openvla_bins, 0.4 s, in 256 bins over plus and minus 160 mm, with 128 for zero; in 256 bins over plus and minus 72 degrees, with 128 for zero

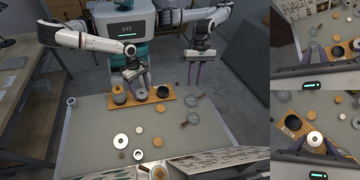R 39 16 715, 26 78 58, -78 52 -35, 82. L 301 -33 638, 3 91 42, -100 1 5, 30. Base. Camera 648, -4 -61 -79

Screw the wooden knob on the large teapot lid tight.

128 128 128 128 128 128 163 108 126 122 127 140 143 133 128 128 128
